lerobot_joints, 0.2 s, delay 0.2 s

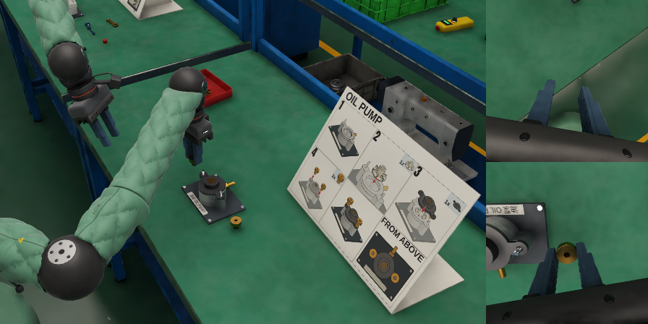R joints 90 47 -78 98 -89 102 -150, 810 -256 62, 0 0 -100, -37 93 0, 25. L joints 130 12 -110 112 107 -56 -124, 618 -198 136, 26 -21 -94, -62 -78 0, 32. Torso joints 467. Camera 535 -1366 966, 27 73 -63, 93 -35 -1
{"right_j1.pos": 90.0, "right_j2.pos": 46.8, "right_j3.pos": -77.8, "right_j4.pos": 98.2, "right_j5.pos": -88.7, "right_j6.pos": 101.8, "right_j7.pos": -150.0, "right_grip.pos": 23, "left_j1.pos": 129.9, "left_j2.pos": 11.8, "left_j3.pos": -110.2, "left_j4.pos": 111.9, "left_j5.pos": 106.6, "left_j6.pos": -56.2, "left_j7.pos": -124.0, "left_grip.pos": 29, "t1.pos": 467.4}

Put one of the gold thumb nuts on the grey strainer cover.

{"right_j1.pos": 92.2, "right_j2.pos": 48.1, "right_j3.pos": -76.4, "right_j4.pos": 96.4, "right_j5.pos": -87.1, "right_j6.pos": 104.8, "right_j7.pos": -152.7, "right_grip.pos": 0, "left_j1.pos": 129.9, "left_j2.pos": 11.7, "left_j3.pos": -110.2, "left_j4.pos": 111.9, "left_j5.pos": 106.6, "left_j6.pos": -56.2, "left_j7.pos": -124.0, "left_grip.pos": 29, "t1.pos": 467.3}
